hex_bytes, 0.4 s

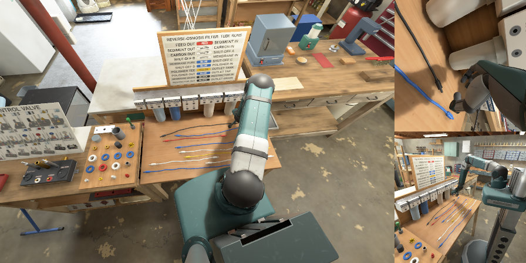R 302 909 672, 42 90 11, -24 -1 97, 18, tips 16 24 106, 17 70 108, 6 44 74. Base. Head -18 58. Camera 980, 0 85 53, 100 0 0

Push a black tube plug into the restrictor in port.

8B384B84D7E77A9789CE8800800800800800800800800800800800800800800
